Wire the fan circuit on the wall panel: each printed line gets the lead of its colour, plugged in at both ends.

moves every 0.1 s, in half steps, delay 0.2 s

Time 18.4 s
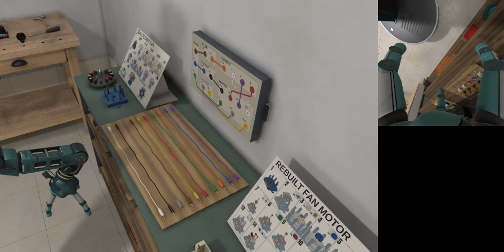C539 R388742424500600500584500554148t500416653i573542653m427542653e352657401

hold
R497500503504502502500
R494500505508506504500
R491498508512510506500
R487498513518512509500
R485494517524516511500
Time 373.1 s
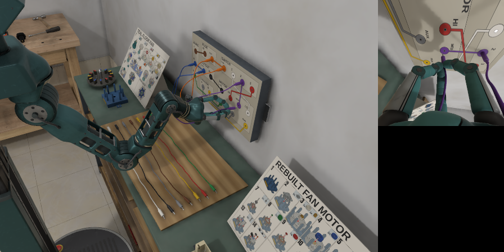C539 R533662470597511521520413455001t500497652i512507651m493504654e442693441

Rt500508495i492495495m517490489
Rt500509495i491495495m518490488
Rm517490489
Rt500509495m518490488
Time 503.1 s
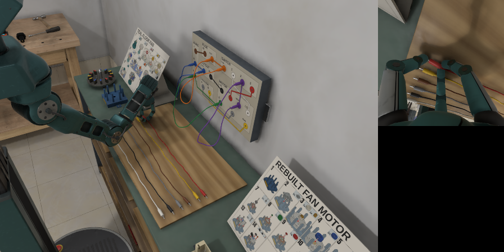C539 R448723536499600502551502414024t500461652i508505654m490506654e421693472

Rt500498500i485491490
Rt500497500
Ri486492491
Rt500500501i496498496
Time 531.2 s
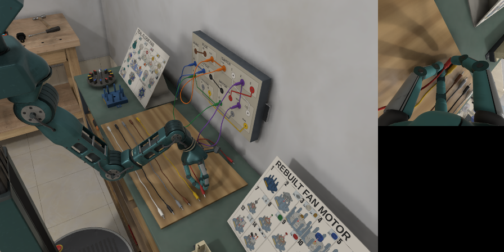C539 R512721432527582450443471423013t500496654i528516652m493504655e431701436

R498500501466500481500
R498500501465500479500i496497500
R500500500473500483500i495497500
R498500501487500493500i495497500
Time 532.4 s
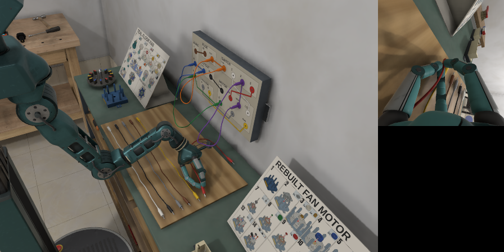C539 R512720432541551424436457437003t500494653i513508654m493504654e420706441

R495478497i486492491m517490489
R491470495
R492472493
Rt500508496i491495495m513492492
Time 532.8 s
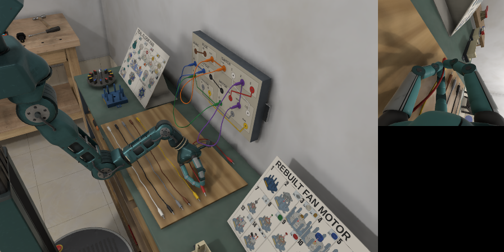C539 R512718431541551424436457436000t500496652i512507652m493504654e420706441

R500496500
hold
Rt500508496
hold
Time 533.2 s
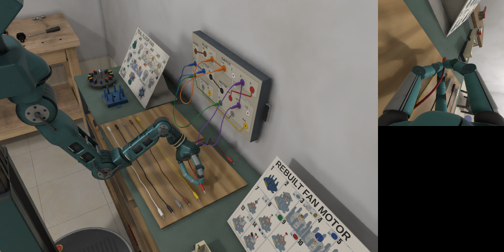C539 R511714431541551424436457436000t500497652i512507652m494504654e421705441

hold
hold
Rt500497499i503502500m497502500
hold
Rt500497499i503502500
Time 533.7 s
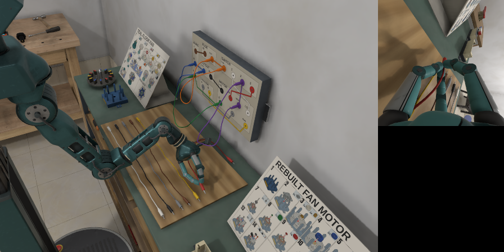C539 R511714431541551424436457437000t500497652i512507652m494504654e421705441

Rt500495500
Rt500496501i499500500
hold
hold
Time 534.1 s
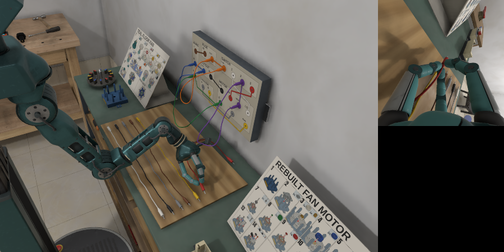C539 R511714431541551424436457437008t500492651i515509652m490506654e421705441

hold
hold
hold
Rt500502500i498499501m498501500
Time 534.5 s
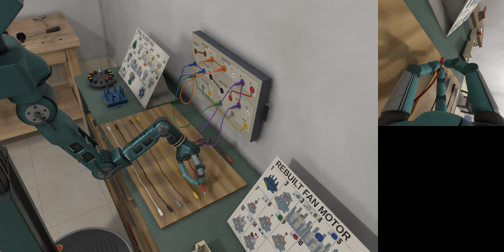C539 R511714431541551424436457437008t500490652i514508652m490506654e421705441

Ri497498500m501499499
Ri497498500m502499499
Ri497498500
Ri497498500
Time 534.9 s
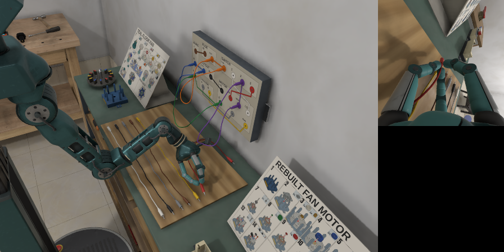C539 R511714431541551424436457437006t500491652i512507652m490506653e421705441

Ri497498500
Rm502499499
Ri498499500
hold
hold
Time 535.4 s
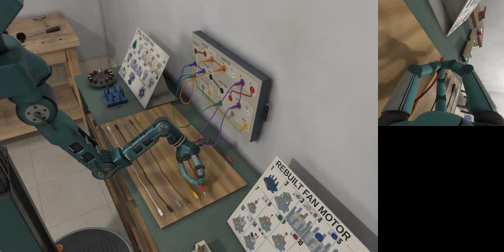C539 R511714431541551424436457437003t500491653i508505653m490506653e421705441

R498496488
R495494475
R492490465
R493486462
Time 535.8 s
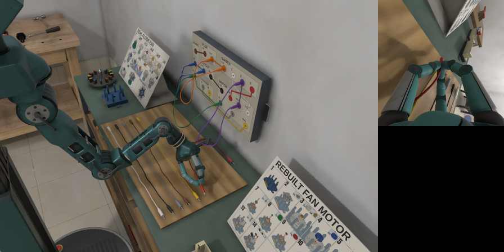C539 R511713429541551424436457437003t500491653i508504653m490506653e421706441

R493478457
R496472454502498499500
R498462453500496497500
R499452452500496497500
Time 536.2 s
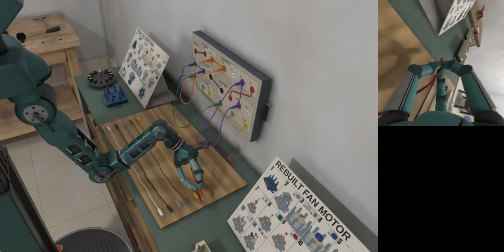C539 R509710421541551424436457436003t500491653i508504653m490506653e419706437

R502440455500494497500
R507430458501492494500
R511422466499490493500
R512418470498490491500
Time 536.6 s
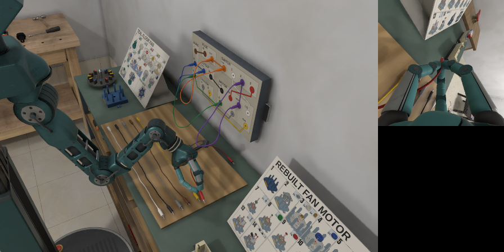C539 R509699411546551427438459433003t500491653i508504653m490506653e421706434

R515414475496488488500
R516412479493486488500
R517412483493486488500
R517412486491486486500
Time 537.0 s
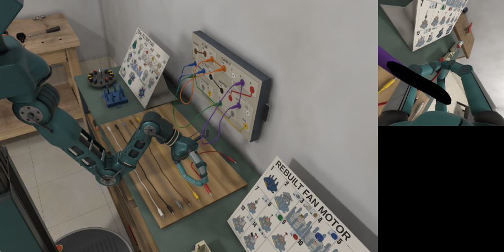C539 R512682405555545430441462429003t500491653i508504653m490506653e429702431

R517412489487484484500
R517412492486484483500
R518412493485484484500
R519412495483484483500
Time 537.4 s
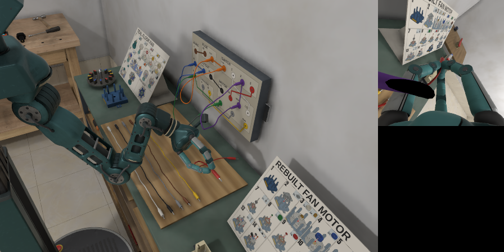C539 R516663403567534434445462425003t500491653i508504653m490506653e438697428

R519412498481484482500
R516414497481486482500
R516414497479488484500
R514414499482490484500
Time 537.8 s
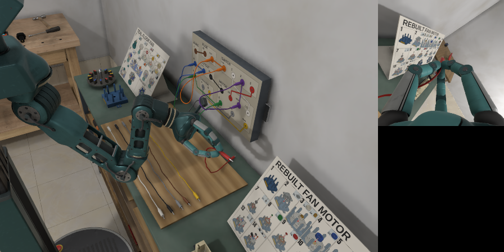C539 R520644402577517439449458425003t500491653i508504653m490506653e446691425

R510416497485490484500
R507420492489490486500
R502426490491490489500i498499499
R500428490498490491500
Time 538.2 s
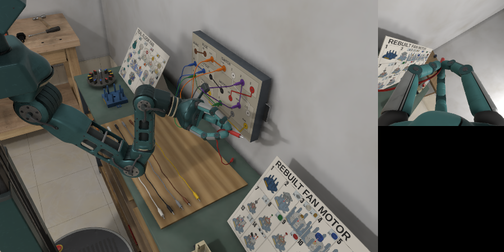C539 R524627403581499442449450430003t500491653i508504653m490506653e453684425

R496432488
R491434482513492497500i497499499
R486438480i497498498
R484440477
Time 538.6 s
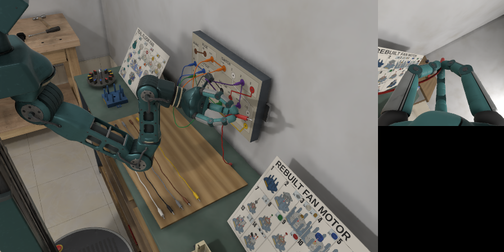C539 R528616405581490443447444436003t500491653i507504653m490506653e458677425

R480444472m503498499
R477450465m505497498
R473458457i498499499m506497497
Rm507496496
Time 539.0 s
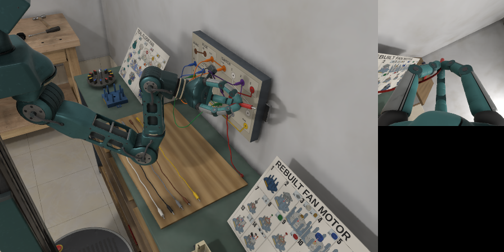C539 R530610408582486444448441438002t500491653i507504652m491505654e461672428

R471466451531494500500i499499500
R471468451
hold
hold
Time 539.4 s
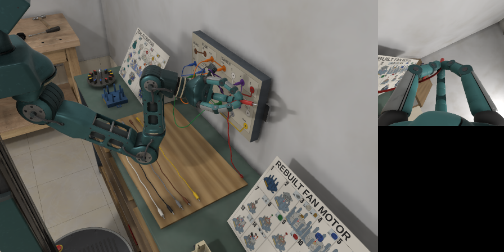C539 R530609409582485445448441439002t500491653i507504652m491505653e462672428

R473480457531494503500m507496496
R477490462529494505500
R482500471526494507500
R490510485525492508500
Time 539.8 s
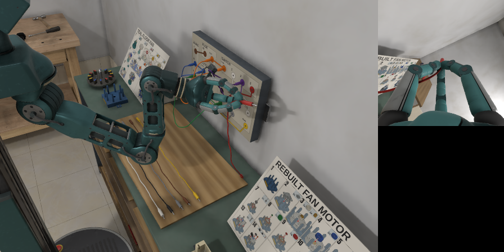C539 R530609408581484444447441439002t500491653i507504653m491505653e461672428

R497520500520488509500
R504530512513488510500
R509538518508490509500
R514544527502494509500
